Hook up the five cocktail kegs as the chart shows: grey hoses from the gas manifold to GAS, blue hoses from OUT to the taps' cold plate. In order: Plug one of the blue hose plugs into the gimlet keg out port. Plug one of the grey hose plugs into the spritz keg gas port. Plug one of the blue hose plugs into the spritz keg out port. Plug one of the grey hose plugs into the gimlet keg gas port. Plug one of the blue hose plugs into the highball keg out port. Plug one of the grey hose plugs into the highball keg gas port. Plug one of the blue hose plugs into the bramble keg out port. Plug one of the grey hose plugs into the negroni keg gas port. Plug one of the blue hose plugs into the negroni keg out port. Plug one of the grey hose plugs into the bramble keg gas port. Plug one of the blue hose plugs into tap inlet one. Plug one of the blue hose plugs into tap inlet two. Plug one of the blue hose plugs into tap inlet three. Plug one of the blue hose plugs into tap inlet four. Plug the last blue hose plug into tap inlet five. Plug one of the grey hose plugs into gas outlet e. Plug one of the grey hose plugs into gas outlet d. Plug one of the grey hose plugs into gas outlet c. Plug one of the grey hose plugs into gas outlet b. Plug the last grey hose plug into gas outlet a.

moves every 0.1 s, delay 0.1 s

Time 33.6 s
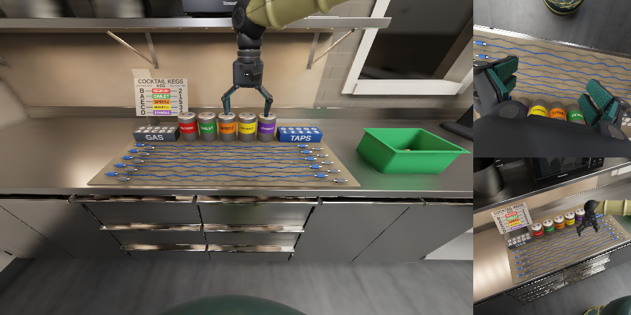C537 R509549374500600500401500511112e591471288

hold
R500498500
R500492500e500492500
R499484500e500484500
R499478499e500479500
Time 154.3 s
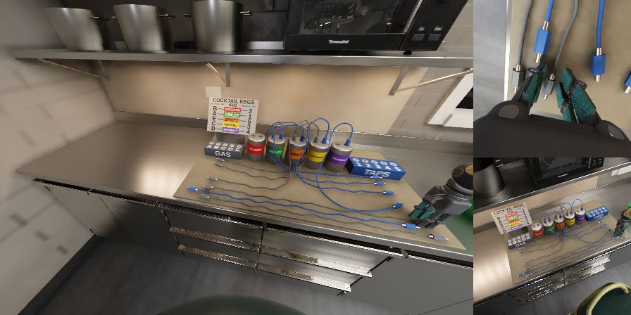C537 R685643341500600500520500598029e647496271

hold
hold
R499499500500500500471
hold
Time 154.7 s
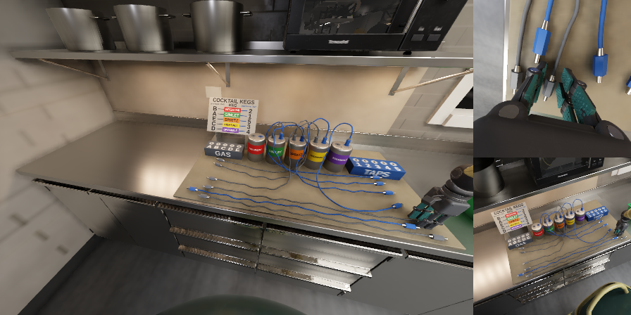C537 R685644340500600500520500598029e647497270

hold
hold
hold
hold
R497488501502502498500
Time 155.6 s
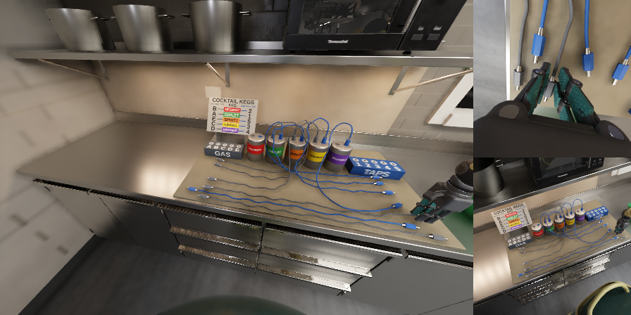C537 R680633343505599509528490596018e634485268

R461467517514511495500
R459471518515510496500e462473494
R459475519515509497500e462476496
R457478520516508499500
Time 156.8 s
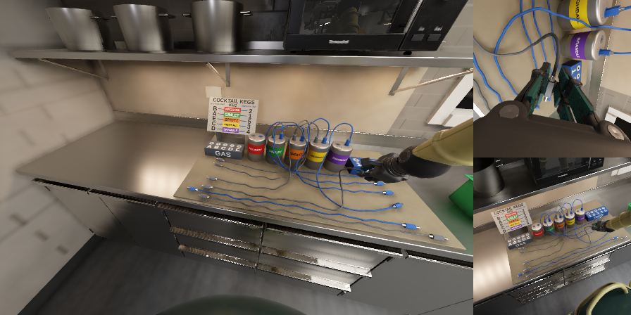C537 R625603368518571568555435552018e598463263

R453486522518501509500
R453486522517501509500
R452486522516500510500
R452486522516500511500e516511513
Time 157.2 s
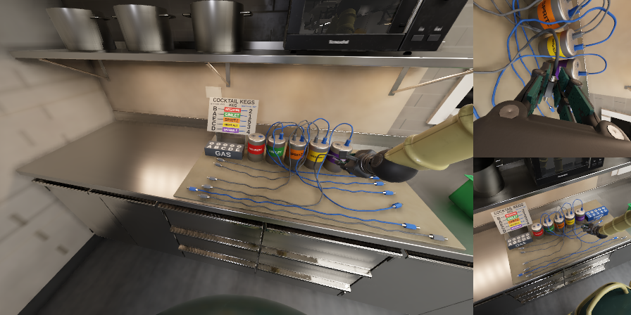C537 R604597377512554583565432534018e601465266

R451487523516501512500e513512519
R451488524514501513500e511514524
R452488524513501513500e507514526
R452489524513502513500e503515530
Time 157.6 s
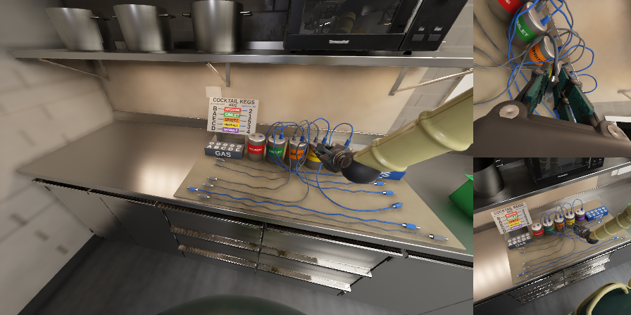C537 R583591386506537593577439519018e603469275

R451490524512502514500e499516534
R451490526512503514500e494516536
R452491527511503514500e489517538
R454493528510504514500e485518539
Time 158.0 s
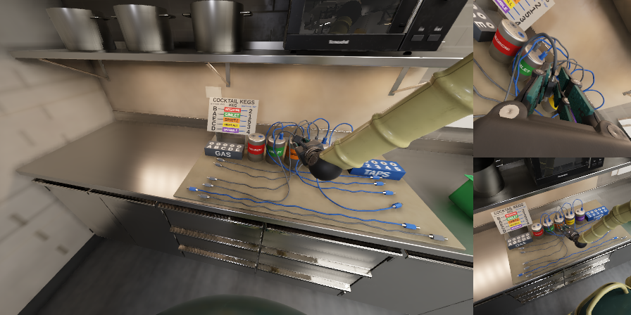C537 R563587397505522597589454506018e599475290

R455494530509504514500e483519539
R456496532509505514500e480521539
R458497535509505514500e478523539
R462499538508505513500e478525539
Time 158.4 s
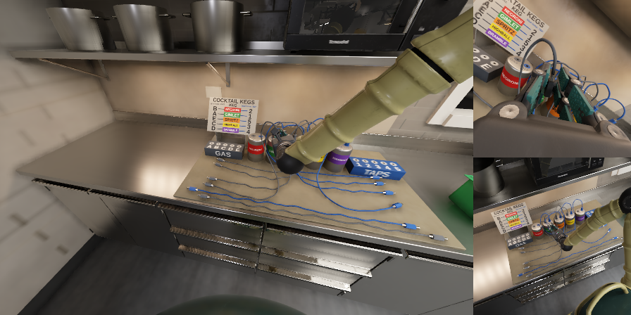C537 R543585410509510599596474494018e589483307

R467502541507505512500e479527538
R472506544506505511500e480531538
R477510546506505510500e482533536
R483513544505503507500e484533532
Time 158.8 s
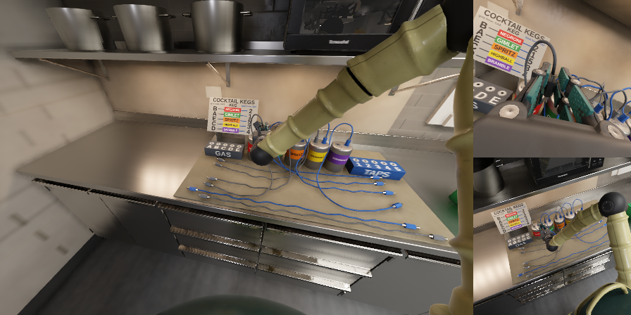C537 R530586428516503599598492484018e580496322

R488515541503502505500e486530527
R492515534502501503500
R494513526
R497511519501500500500
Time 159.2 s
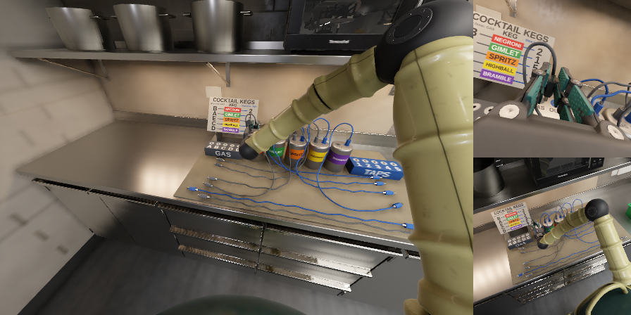C537 R524593444520500598598500480018e575507332

R499508513
R499504506
hold
hold
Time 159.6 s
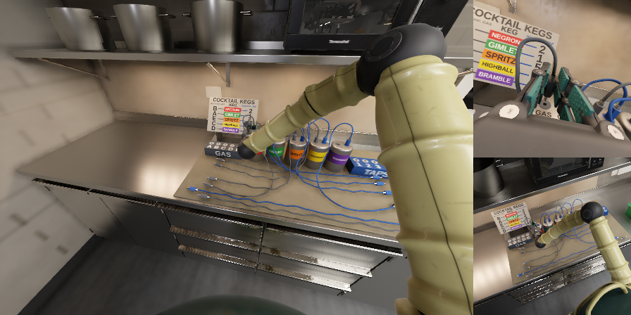C537 R523596449520499598598500480018e574511334

R500500500
hold
R501500500
hold
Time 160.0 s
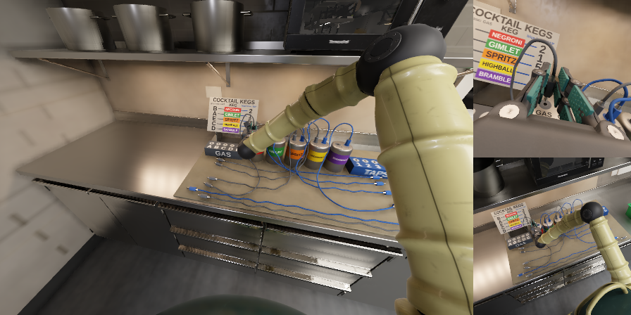C537 R523596449520499598598500480018e574511334

R501499500
hold
hold
R500500500500500501500
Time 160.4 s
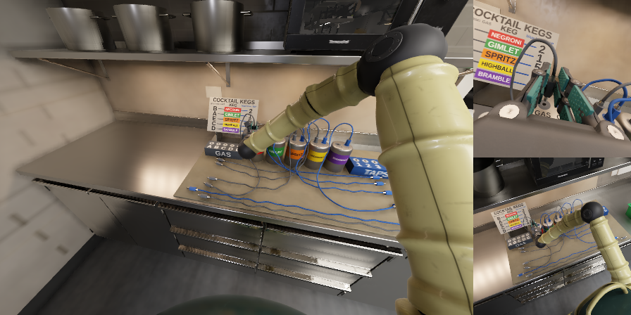C537 R524595449520499598598500480018e574511334

hold
R499500500
hold
R500501500
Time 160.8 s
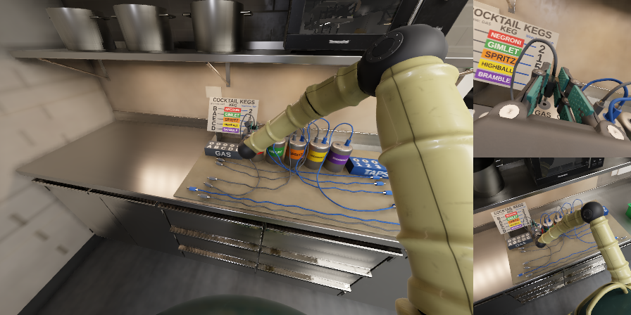C537 R524596449520500598598501480018e574511335

R501502501
R502504501
R501505501
R500505500
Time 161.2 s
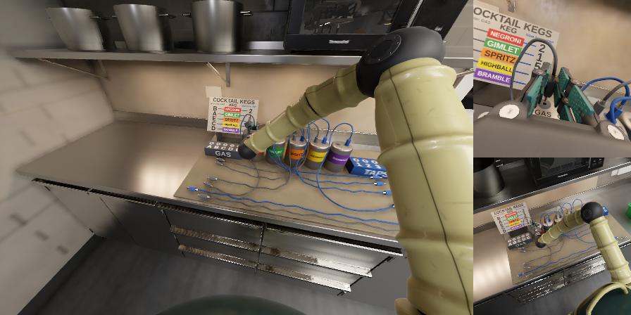C537 R524597449520500598598501480018e575512335

R500505500
R500506500e496502502
R500507500
R499509499
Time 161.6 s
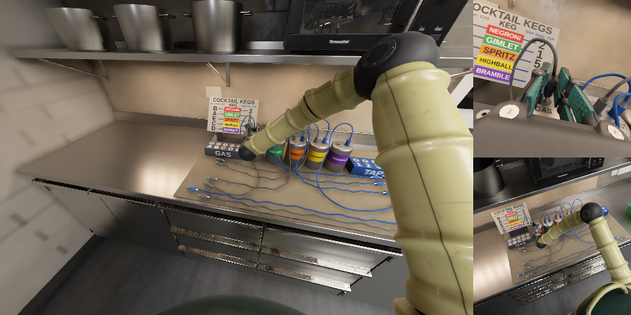C537 R524599449520499598598501480018e574513336

R500512500
R500514500
R500514500
R500514500
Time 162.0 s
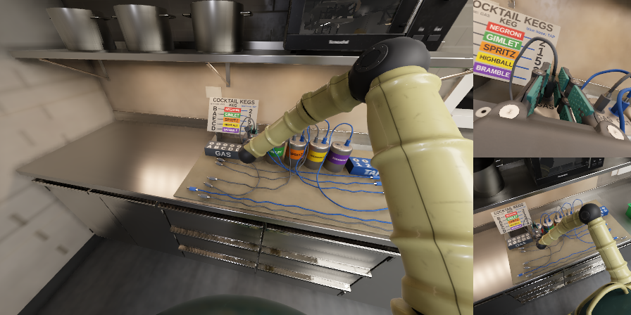C537 R524602450520498598598501480018e573516338

hold
R500510501
hold
hold
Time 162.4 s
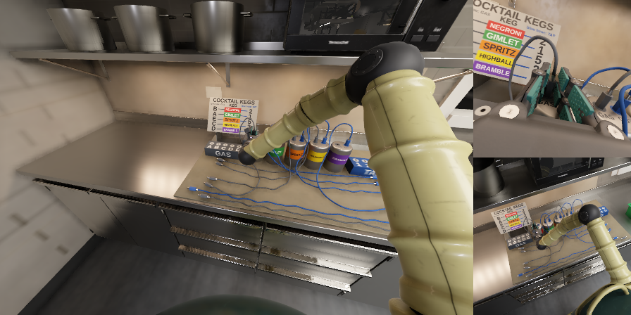C537 R524603450520497598598500480018e573517339

R500505501
R500501501
R500499501
R500497500
